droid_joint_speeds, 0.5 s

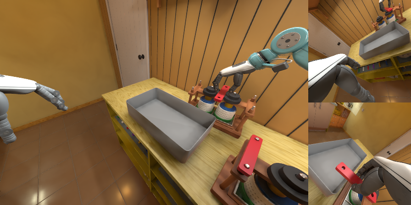R joints 110 68 -76 87 106 -78 -21, 541 -372 253, 0 0 -100, 74 67 0, 21, tips 15 27 124, 20 64 126, 4 64 125. L joints 148 72 -98 130 104 -77 34, 403 241 303, 1 0 -100, -89 45 -1, 94, tips 15 8 124, 21 -101 126, 4 -101 126. Torso joints 234. Base. Head -8 36. Camera 186 -12 484, 80 -11 -59, -14 -99 0

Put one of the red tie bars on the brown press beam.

[-0.12, 0.10, 0.11, -0.63, 0.11, -0.23, -0.72, 0.93, 0.000, 0.000, 0.000, 0.000, 0.000, 0.000, 0.000, 0.000, 0.000, 0.00, 0.00, 0.00, 0.00, 0.00, 0.00, 0.00, 0.02, 0.000, 0.000, 0.000, 0.000, 0.000, 0.000, 0.000, 0.000, 0.000, 0.000, 0.000, 0.000, 0.000, 0.00, 0.00]
